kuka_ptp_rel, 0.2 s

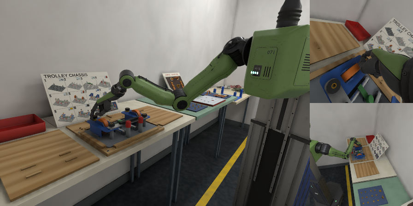R joints 34 21 82 -85 32, 628 -370 90, 0 1 -100, 78 -63 -1, 0, tips 33 78 94, 30 109 122, 5 40 64, -10 37 59. Torso joints 737. Base. Camera 724 412 383, -40 -88 -26, -92 39 6

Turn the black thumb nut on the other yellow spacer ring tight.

PTP_REL {A1 0.44, A2 1.24, A3 -1.39, A4 0.25, A5 0.47}
SET_index({index_x -0.9, index_y -0.5, index_z 1.2})
